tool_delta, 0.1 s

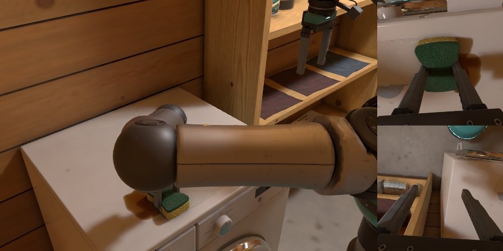R 318 390 884, 0 100 0, -77 0 -64, 80. L -59 609 623, -7 99 10, -77 1 -64, 43. Camera 1481, -1 55 84, 100 1 0

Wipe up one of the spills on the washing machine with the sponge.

R500501499500500500500 L501530502499501500498
